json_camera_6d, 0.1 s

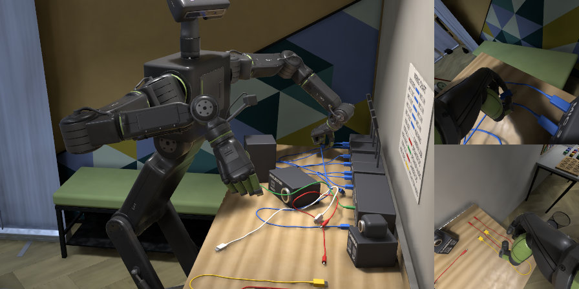R 97 103 1176, 47 68 56, 19 54 -82, 8, tips 18 31 106, 18 64 108, 6 44 74, -10 40 66, -21 39 60. L 453 11 2146, 13 85 50, 76 23 -60, 5, tips 19 -32 108, 18 -58 109, 6 -45 63, -10 -42 56, -22 -42 51. Base. Camera 794, 0 -94 -35
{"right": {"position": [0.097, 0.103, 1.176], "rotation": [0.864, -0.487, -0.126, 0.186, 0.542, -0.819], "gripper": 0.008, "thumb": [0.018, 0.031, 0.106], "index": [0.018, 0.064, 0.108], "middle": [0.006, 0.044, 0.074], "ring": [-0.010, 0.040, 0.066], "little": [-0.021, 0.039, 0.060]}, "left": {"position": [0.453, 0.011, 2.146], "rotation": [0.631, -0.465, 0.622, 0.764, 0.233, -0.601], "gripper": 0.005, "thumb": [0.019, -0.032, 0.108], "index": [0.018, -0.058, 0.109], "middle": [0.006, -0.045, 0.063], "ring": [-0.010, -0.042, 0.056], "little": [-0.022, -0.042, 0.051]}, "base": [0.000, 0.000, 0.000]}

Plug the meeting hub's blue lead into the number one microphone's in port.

{"right": {"position": [0.097, 0.103, 1.176], "rotation": [0.864, -0.488, -0.125, 0.186, 0.541, -0.820], "gripper": 0.008, "thumb": [0.018, 0.031, 0.106], "index": [0.018, 0.063, 0.108], "middle": [0.006, 0.044, 0.074], "ring": [-0.010, 0.040, 0.066], "little": [-0.021, 0.039, 0.059]}, "left": {"position": [0.453, 0.010, 2.149], "rotation": [0.631, -0.466, 0.620, 0.764, 0.235, -0.601], "gripper": 0.000, "thumb": [0.021, -0.055, 0.093], "index": [0.023, -0.037, 0.094], "middle": [0.006, -0.045, 0.063], "ring": [-0.010, -0.042, 0.056], "little": [-0.021, -0.041, 0.052]}, "base": [0.000, 0.000, 0.000]}
